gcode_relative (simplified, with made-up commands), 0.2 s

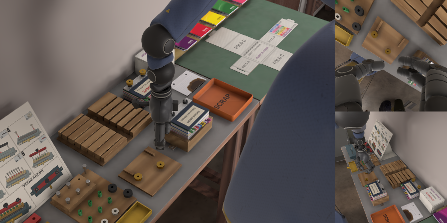R 588 28 929, 0 0 -100, 76 -65 0, 30, tips 0 -27 159, 15 25 161, -15 25 160. Base. Camera -296 657 2028, 59 -44 -67, -59 -81 0

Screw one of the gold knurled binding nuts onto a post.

G91 G1 X-6.2 Y7.8 Z-33.9 A0.2 B0.3 C-4.2 S29.8
